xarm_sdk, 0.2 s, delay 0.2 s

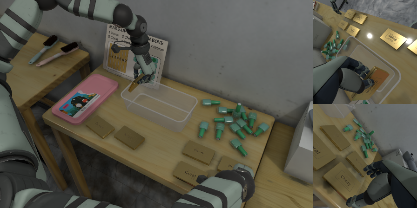R 572 -331 61, 2 0 -100, 88 47 2, 72, tips 13 -3 104, 18 82 105, 3 82 105, -10 82 102. L 528 142 146, -20 38 -90, -34 84 43, 7, tips 12 -29 104, 20 -48 105, 4 -49 105, -10 -47 102. Base. Camera 180 -550 795, 37 60 -71, 85 -53 -1
right.set_servo_cartesian([572.4, -331.4, 60.9, 178.7, 0.5, 117.7])
right.set_gripper_position(764)
right.move_thumb(12.6, -3.2, 104.0)
right.move_index(17.9, 81.8, 105.2)
right.move_middle(3.2, 81.8, 105.1)
right.move_ring(-10.1, 81.6, 101.8)
left.set_servo_cartesian([528.0, 142.5, 146.3, 154.4, -1.9, -156.9])
left.set_gripper_position(69)
left.move_thumb(12.5, -29.2, 104.0)
left.move_index(19.5, -48.2, 105.0)
left.move_middle(4.2, -48.5, 104.7)
left.move_ring(-10.4, -47.3, 101.9)
base.move(0.0, 0.0, 0.0)

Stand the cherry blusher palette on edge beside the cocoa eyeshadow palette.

right.set_servo_cartesian([573.4, -328.4, 38.0, 178.7, 0.5, 117.7])
right.set_gripper_position(767)
right.move_thumb(12.6, -3.6, 104.0)
right.move_index(17.8, 81.6, 105.2)
right.move_middle(3.2, 81.2, 105.1)
right.move_ring(-10.1, 81.4, 101.8)
left.set_servo_cartesian([524.4, 139.1, 106.3, 156.7, 0.2, -156.0])
left.set_gripper_position(0)
left.move_thumb(14.4, -53.2, 93.0)
left.move_index(16.7, -32.2, 97.5)
left.move_middle(4.1, -44.6, 102.8)
left.move_ring(-9.9, -42.1, 99.6)
base.move(0.1, -0.2, 0.0)
